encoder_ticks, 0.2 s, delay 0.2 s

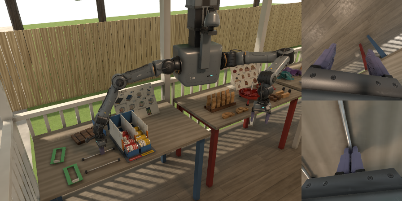R joints 16 85 -96 60 -11 25 -20, 96 -761 814, 0 0 -100, -96 -28 0, 8. L joints 107 50 -113 117 -76 5 -56, 425 249 1098, 0 -1 -100, -54 -84 1, 74. Torso joints 551. Base. Camera 1455 -685 1872, -87 20 -44, 24 97 -4
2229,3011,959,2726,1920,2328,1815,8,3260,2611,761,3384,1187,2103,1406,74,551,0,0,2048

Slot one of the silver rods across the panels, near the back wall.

2231,3030,961,2749,1915,2325,1811,0,3259,2610,762,3384,1188,2103,1407,74,551,0,0,2048
